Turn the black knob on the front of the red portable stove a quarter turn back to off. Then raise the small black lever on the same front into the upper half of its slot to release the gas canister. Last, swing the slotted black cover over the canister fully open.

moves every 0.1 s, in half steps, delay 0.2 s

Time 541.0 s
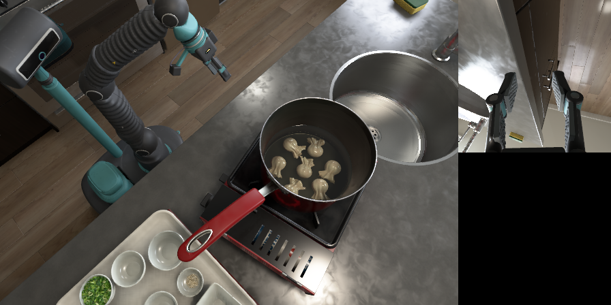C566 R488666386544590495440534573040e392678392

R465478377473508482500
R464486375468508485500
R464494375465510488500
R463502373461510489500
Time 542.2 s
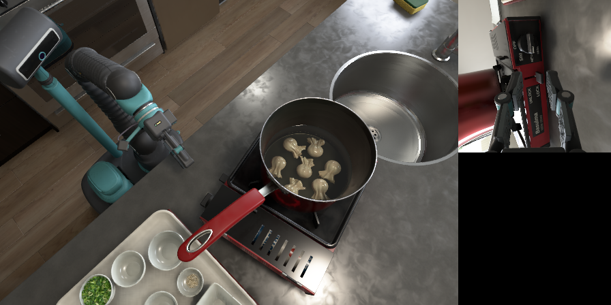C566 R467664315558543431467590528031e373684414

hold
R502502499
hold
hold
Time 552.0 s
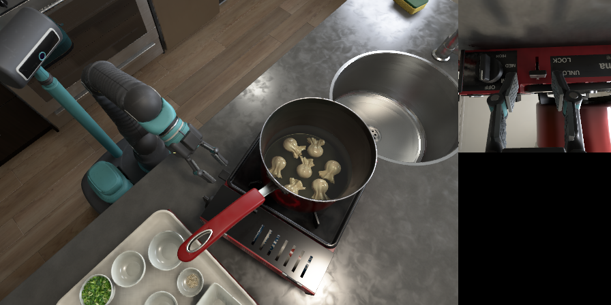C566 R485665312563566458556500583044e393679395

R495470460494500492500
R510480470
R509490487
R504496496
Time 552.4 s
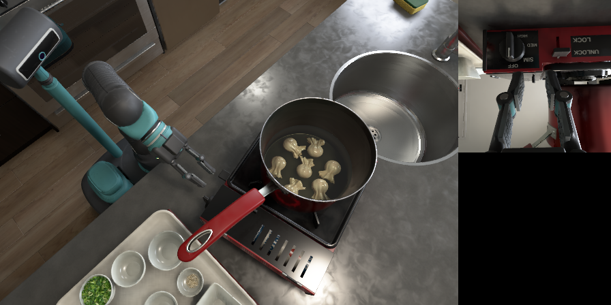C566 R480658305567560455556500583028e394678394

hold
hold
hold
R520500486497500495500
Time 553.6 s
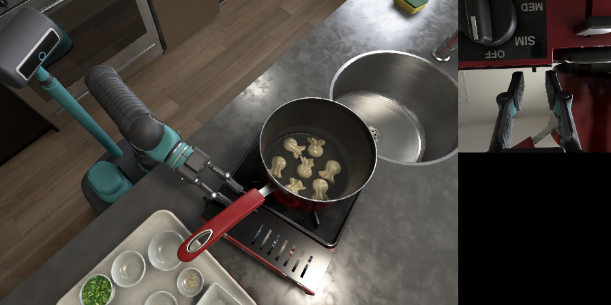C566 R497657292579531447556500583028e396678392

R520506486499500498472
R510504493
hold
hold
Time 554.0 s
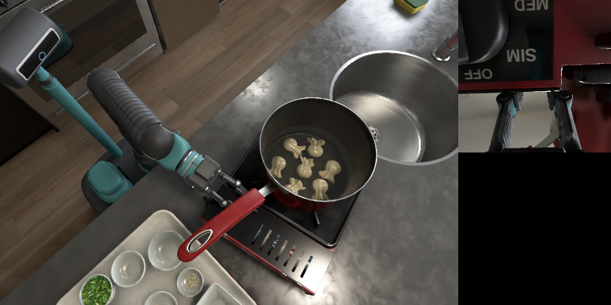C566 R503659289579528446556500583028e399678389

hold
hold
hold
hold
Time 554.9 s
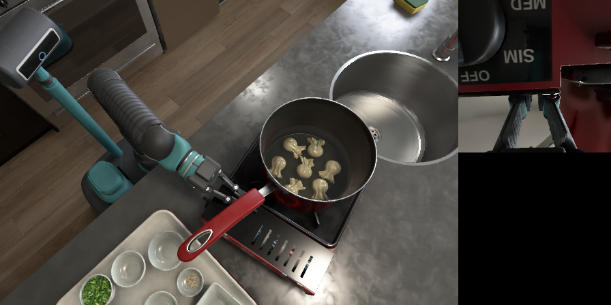C566 R503659289580528447556497583005e399678389

R489466483543502469500
R486466480546502468500
R484468477548502467500
R483470475548502467500
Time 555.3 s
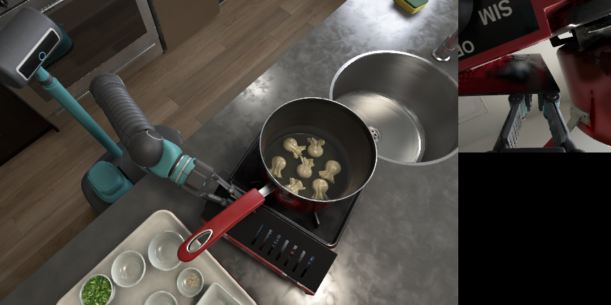C566 R501652286585526455552464578005e401679385

R481474471548502467500
R480478470548502467500
R479482468546502468500
R479486468546502468500
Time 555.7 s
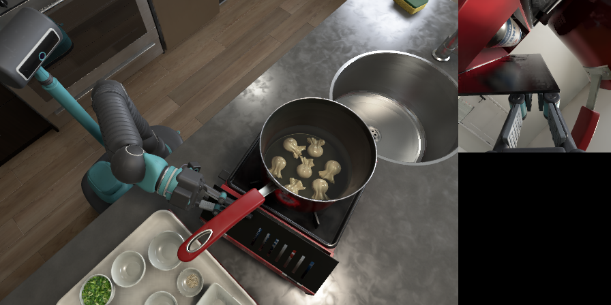C566 R498647282590521462541432561005e404679378

R477490467548502467500
R476494465548502467500
R476498465547502469500
R477502467547502469500
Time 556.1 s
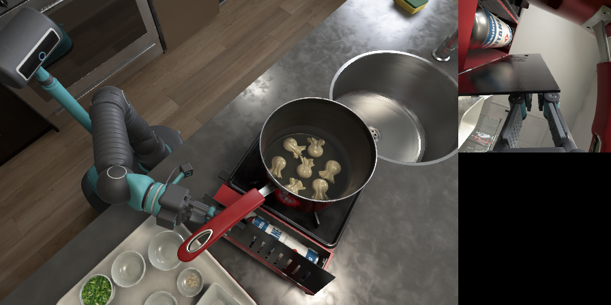C566 R493644274594509468518406528005e404680373

R479506468546502470500
R481508471540502473500
R484508477534502478500
R489508483527502482500
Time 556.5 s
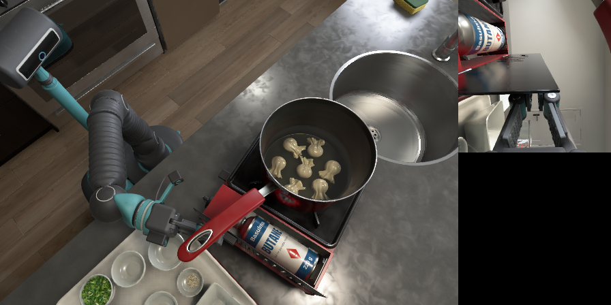C566 R489644268595500470499400499005e404681370

R492506488517502489500
R496502493510500493530
R496500497
hold
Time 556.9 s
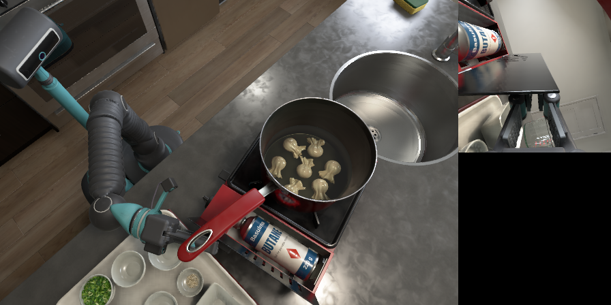C566 R486646264595493468486403478005e403681370

hold
hold
hold
hold
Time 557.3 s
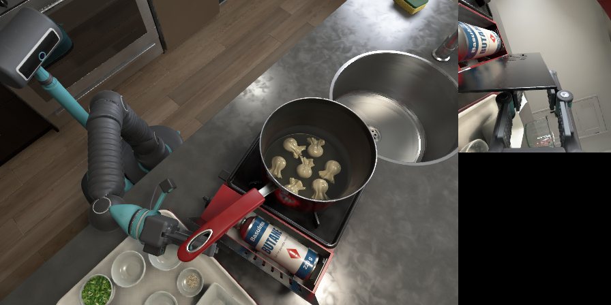C566 R486646264595492468485404477036e403681370

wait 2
R481502507
R460502514
R433500523
R420502527502500499540
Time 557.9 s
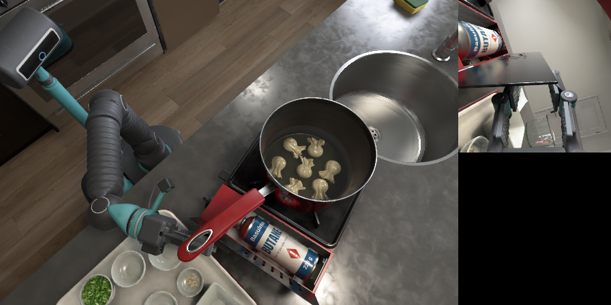C566 R483646265595492468485404477036e403681371

R411496532500500500540
R414494530501500502540
R429492524501500502540
R448492517500500500540
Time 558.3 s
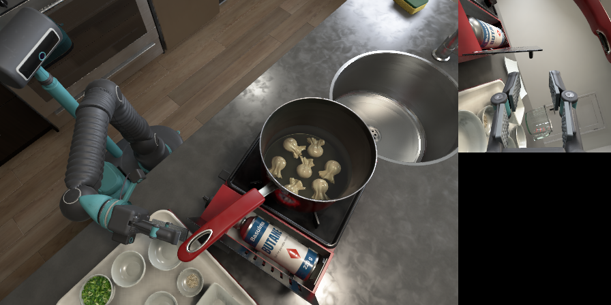C566 R466646270594492468484404477043e399679379

R473494509500500500528
hold
hold
hold
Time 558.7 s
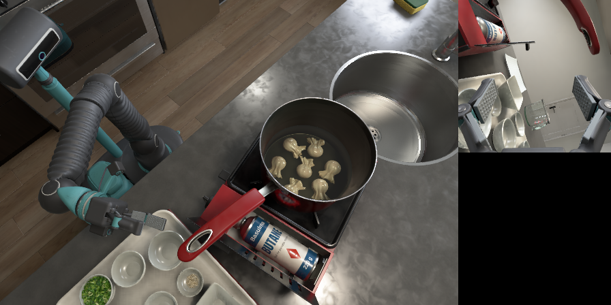C566 R457645274594492468484404477096e397679384

hold
hold
hold
hold
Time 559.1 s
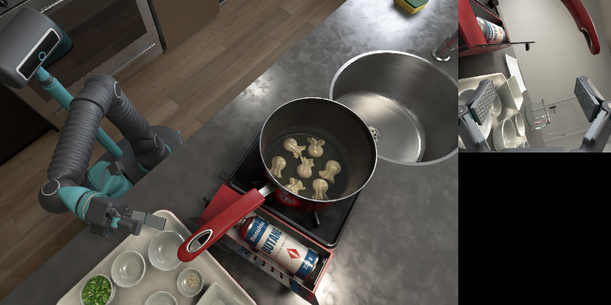C566 R457645274594492468484404477096e397679384

hold
hold
hold
hold
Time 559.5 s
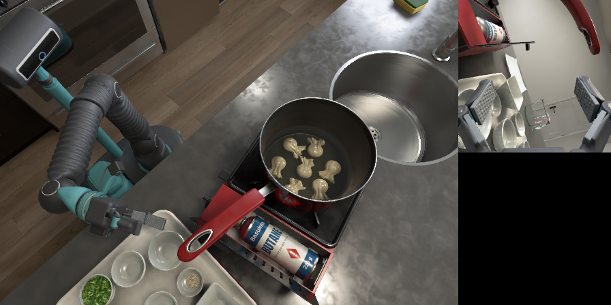C566 R457645274594492468484404477096e397679384

done
